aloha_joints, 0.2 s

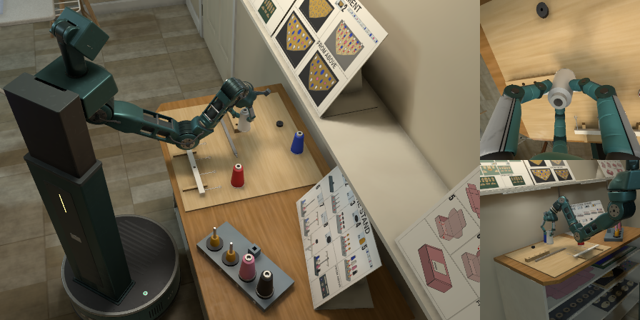R joints 52 52 95 42 -106 153, 479 -361 143, 21 0 -98, -98 -4 -21, 33, tips 0 -23 152, 22 13 152, -22 13 152. Torso joints 500. Base. Camera -818 -963 1440, 61 29 -74, 46 -89 4
[0.914, 0.910, 1.666, 0.731, -1.847, 2.664, 0.22, 0.000, -0.023, 0.152, 0.022, 0.013, 0.152, -0.022, 0.013, 0.152, 0.500, 0.000, 0.000, 0.000]

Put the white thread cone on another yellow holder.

[0.954, 0.923, 1.649, 0.735, -1.849, 2.647, 0.12, 0.000, -0.008, 0.146, 0.003, 0.001, 0.142, -0.005, 0.002, 0.143, 0.500, 0.000, 0.000, 0.000]
